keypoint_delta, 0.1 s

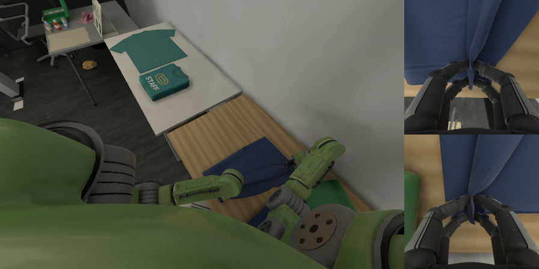R 512 757 212, 0 100 0, -55 0 84, 0, tips 18 -8 146, 18 8 147, -18 6 148, -18 -11 146. L 102 757 80, 0 100 -1, 54 0 -84, 1, tips 18 8 147, 18 -9 147, -18 -8 147, -18 9 146. Base. Camera 790, 0 88 48, 100 0 0

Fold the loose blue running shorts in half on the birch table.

R494488511500500500500500500t500527483i500459471m500460470r500539474 L496494506498500503503500495t500472482i500541471m500540471r500462475 B500500500
